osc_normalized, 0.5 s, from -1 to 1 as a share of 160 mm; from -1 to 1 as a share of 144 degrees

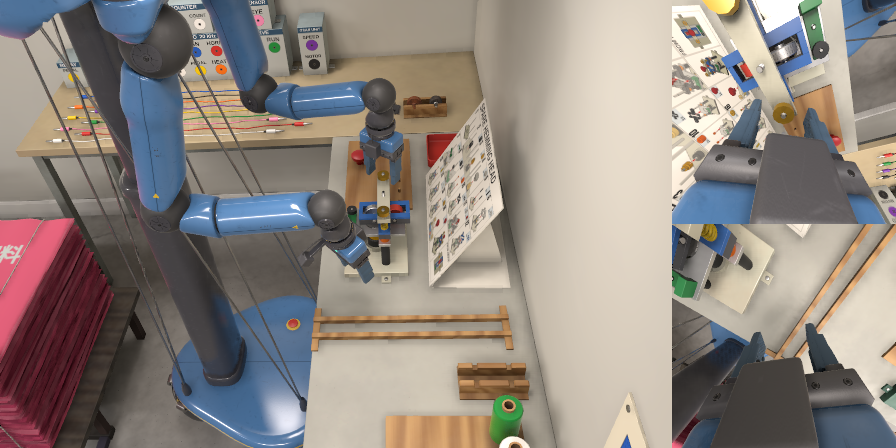R 353 -177 153, 19 18 -97, 68 -74 0, 60. L 412 90 201, 0 0 -100, -83 56 0, 62. Base. Camera 453 -1087 1175, -10 71 -69, 99 6 -9

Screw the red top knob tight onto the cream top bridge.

[0.000, 0.000, 0.000, 0.000, 0.000, 0.000, -0.27, -0.028, 0.116, 0.184, 0.000, -0.001, 0.166, -0.32, 0.000, 0.000, 0.000]
